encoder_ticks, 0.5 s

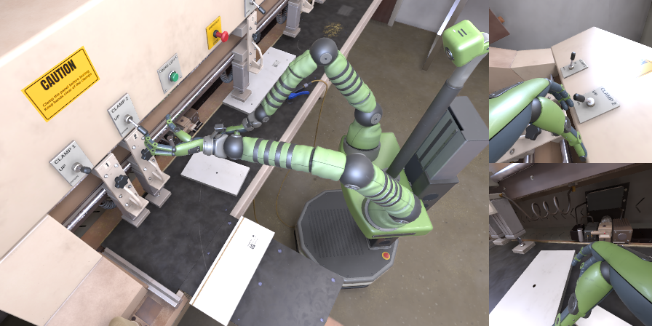R joints -15 35 -21 115 -21 -23 59, 718 -171 52, 33 58 -74, 88 -47 2, 79, tips 15 -24 142, 15 106 144, 6 34 81. L joints -19 39 1 69 31 -28 46, 914 54 514, 76 -63 17, -64 -77 0, 80, tips 15 6 144, 23 -89 144, 6 -89 144. Torso joints 466. Camera 672 723 1278, -2 -56 -83, -100 6 -1
1881,2445,1808,3353,1812,1792,2717,79,15,-24,142,15,106,144,6,34,81,1837,2494,2054,2831,2402,1725,2571,80,15,6,144,23,-89,144,6,-89,144,466

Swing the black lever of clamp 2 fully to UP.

1880,2443,1807,3355,1812,1791,2717,79,15,-24,142,15,107,144,6,34,80,1796,2487,2009,2758,2530,1789,2462,81,15,7,143,22,-89,143,6,-89,143,466
